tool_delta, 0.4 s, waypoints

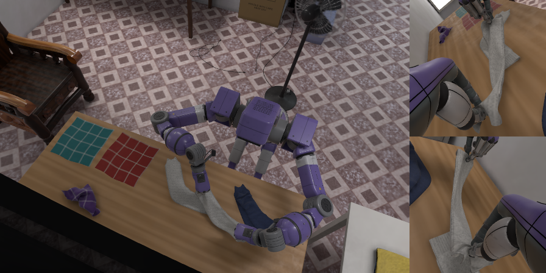R 15 1242 453, 0 100 0, 23 0 -97, 0, tips 15 40 125, 16 53 126, 6 45 63, -10 44 55. L 181 1242 249, 0 100 0, 92 0 -40, 0, tips 14 -40 123, 16 -54 124, 6 -45 62, -10 -43 56. Base. Camera 2184, 1 86 52, 100 -1 0

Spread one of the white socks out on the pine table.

R500500500500500500501t504533484i506470484m500500500r500499500 L500500500t504475489i505523488m500500500r500500500 B482431499
